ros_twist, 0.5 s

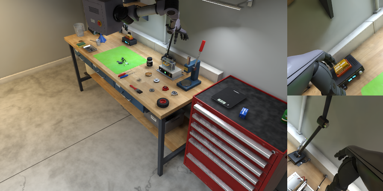R 487 -386 309, 0 0 -100, 100 0 0, 96, tips 15 -12 123, 26 105 124, 5 106 125, -16 106 122, -40 102 103. L 547 435 167, 0 1 -100, -98 20 0, 76, tips 15 -2 125, 25 -92 126, 5 -92 126, -15 -92 122, -37 -90 109. Base. Camera -1054 -1469 1152, 56 56 -61, 69 -72 -3

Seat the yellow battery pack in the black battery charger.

right_twist: {linear: {x: 0.000, y: 0.000, z: 0.000}, angular: {x: 0.00, y: 0.00, z: 0.00}}
right_gripper: {position: 0.096}
right_thumb: {thumb_x: 0.000, thumb_y: 0.000, thumb_z: 0.000}
right_index: {index_x: 0.000, index_y: 0.000, index_z: 0.000}
right_middle: {middle_x: 0.000, middle_y: 0.000, middle_z: 0.000}
right_ring: {ring_x: 0.000, ring_y: 0.000, ring_z: 0.000}
right_little: {little_x: 0.000, little_y: 0.000, little_z: 0.000}
left_twist: {linear: {x: -0.079, y: 0.016, z: 0.016}, angular: {x: 0.00, y: 0.00, z: 0.00}}
left_gripper: {position: 0.079}
left_thumb: {thumb_x: 0.000, thumb_y: 0.000, thumb_z: 0.000}
left_index: {index_x: 0.000, index_y: 0.000, index_z: 0.000}
left_middle: {middle_x: 0.000, middle_y: 0.000, middle_z: 0.000}
left_ring: {ring_x: 0.000, ring_y: 0.000, ring_z: 0.000}
left_little: {little_x: 0.000, little_y: 0.000, little_z: 0.000}
cmd_vel: {linear: {x: 0.000, y: 0.000}, angular: {z: 0.000}}
